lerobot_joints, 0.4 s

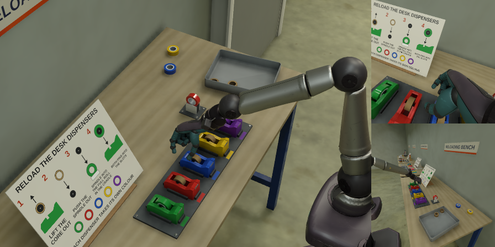R joints 27 22 47 101 -14 21 31, 581 174 114, 2 40 -92, 100 0 1, 24, tips 15 20 125, 15 74 125, 6 43 75, -10 40 66, -21 39 60. Torso joints 566. Base. Camera -3 1179 1440, 35 -61 -72, -87 -50 0
{"j1.pos": 26.8, "j2.pos": 22.0, "j3.pos": 46.7, "j4.pos": 100.7, "j5.pos": -13.8, "j6.pos": 21.2, "j7.pos": 30.6, "grip.pos": 25, "thumb_x.pos": 15.1, "thumb_y.pos": 19.6, "thumb_z.pos": 124.6, "index_x.pos": 15.4, "index_y.pos": 73.7, "index_z.pos": 125.2, "middle_x.pos": 6.4, "middle_y.pos": 43.4, "middle_z.pos": 74.6, "ring_x.pos": -9.8, "ring_y.pos": 40.1, "ring_z.pos": 66.2, "little_x.pos": -21.4, "little_y.pos": 39.0, "little_z.pos": 59.9, "t1.pos": 565.5, "forward.pos": 0.0, "left.pos": 0.0, "turn_left.pos": 0.0}

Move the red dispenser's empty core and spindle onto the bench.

{"j1.pos": 5.1, "j2.pos": 20.1, "j3.pos": 31.8, "j4.pos": 102.3, "j5.pos": -29.6, "j6.pos": 20.4, "j7.pos": 51.5, "grip.pos": 25, "thumb_x.pos": 15.2, "thumb_y.pos": 19.5, "thumb_z.pos": 124.6, "index_x.pos": 15.3, "index_y.pos": 73.7, "index_z.pos": 125.2, "middle_x.pos": 6.4, "middle_y.pos": 43.4, "middle_z.pos": 74.8, "ring_x.pos": -9.7, "ring_y.pos": 40.2, "ring_z.pos": 66.7, "little_x.pos": -21.0, "little_y.pos": 39.0, "little_z.pos": 60.3, "t1.pos": 565.1, "forward.pos": 0.0, "left.pos": 0.0, "turn_left.pos": 0.0}
